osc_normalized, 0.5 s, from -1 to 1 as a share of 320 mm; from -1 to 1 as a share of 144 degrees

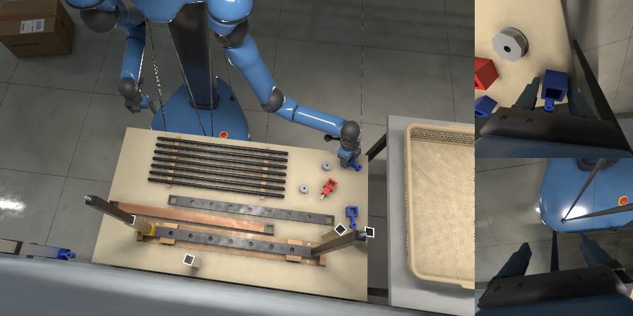R 141 -210 587, -7 0 -100, -8 100 0, 94. L 279 734 629, 15 25 -96, -87 50 -1, 55. Base. Camera 816 352 2010, -33 -6 -94, -14 99 -2

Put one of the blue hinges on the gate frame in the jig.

[0.000, 0.000, 0.000, 0.000, 0.000, 0.000, -1.00, -0.002, -0.005, -0.006, 0.119, -0.068, 0.000, -0.17, 0.000, 0.000, 0.000]
